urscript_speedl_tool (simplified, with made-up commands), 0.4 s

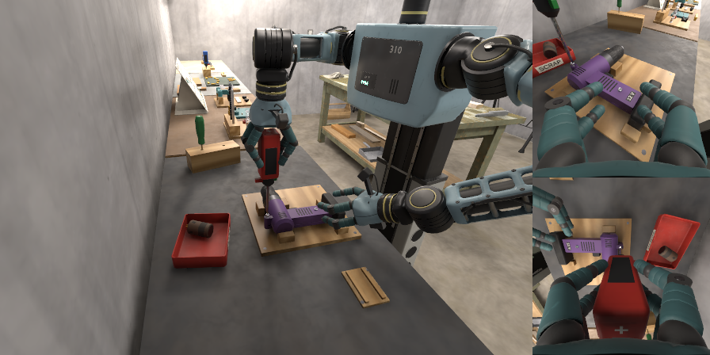R 9 266 559, -1 100 3, -97 -1 -26, 32, tips 19 -24 129, 19 24 130, -19 25 130, -19 -26 130. L 168 397 561, -62 44 65, 71 -6 71, 48, tips 19 32 131, 19 -32 131, -19 -32 131, -19 32 131. Base. Camera 489, 1 49 87, 100 -1 0

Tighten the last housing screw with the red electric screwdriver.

right: speedl(in_tool([-0.001, -0.001, 0.018, 0.00, 0.00, 0.00]), a=5)
right: rq_move(216)
right: set_thumb([0.000, 0.000, 0.000])
right: set_index([0.000, 0.000, 0.000])
right: set_middle([0.000, -0.003, -0.003])
right: set_ring([0.000, 0.000, 0.000])
left: speedl(in_tool([0.000, 0.001, -0.001, 0.00, 0.00, 0.00]), a=5)
left: rq_move(147)
left: set_thumb([0.000, 0.000, 0.000])
left: set_index([0.000, 0.000, 0.000])
left: set_middle([0.000, 0.000, 0.000])
left: set_ring([0.000, 0.000, 0.000])
set_base([0.000, 0.000, 0.000])
